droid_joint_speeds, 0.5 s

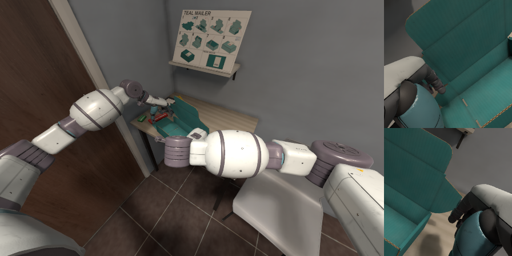R joints 94 15 -93 121 20 -115 115, 585 122 923, 27 2 -96, 91 -34 24, 70, tips 21 5 156, 24 114 157, 6 76 140. L joints 60 58 -31 96 75 -66 -16, 745 390 914, 0 -1 -100, -81 59 0, 67, tips 21 1 154, 21 -118 154, 9 -54 93. Torso joints 462. Base. Head 18 44. Camera 204 25 1425, 69 22 -69, 30 -95 0

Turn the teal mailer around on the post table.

[0.00, 0.00, 0.00, 0.00, 0.00, 0.00, 0.00, 0.00, 0.000, -0.012, -0.003, 0.003, 0.005, -0.001, 0.000, 0.045, 0.004, 0.00, 0.00, 0.00, 0.00, 0.00, 0.00, 0.00, 0.44, 0.000, 0.000, 0.000, 0.000, 0.000, 0.000, 0.000, 0.000, 0.000, 0.000, 0.000, 0.000, 0.000, 0.00, 0.00]
